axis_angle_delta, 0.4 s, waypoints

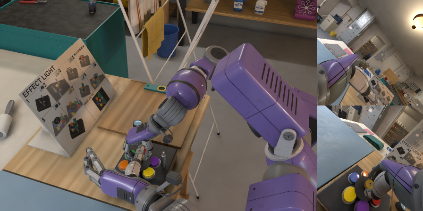R 527 26 130, -1 1 -100, 98 20 -1, 23, tips 15 27 124, 24 66 125, 7 65 124, -10 41 57. L 482 252 404, 47 -88 -8, -88 -47 -4, 96, tips 15 12 123, 21 -106 124, 4 -106 125, -13 -107 122. Base. Camera 210 722 986, 26 -72 -64, -94 -33 -1

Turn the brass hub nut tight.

right position: 0.1 0.0 0.0; rotation: -0.01 0.01 -1.00 49.4; gripper: 0.8; thumb: 0.2 1.0 -0.2; index: -0.1 -0.3 0.0; middle: 0.0 -0.4 -0.1; ring: 0.0 0.0 -0.1
left position: 0.0 0.0 0.0
base: 0.0 0.0 0.0
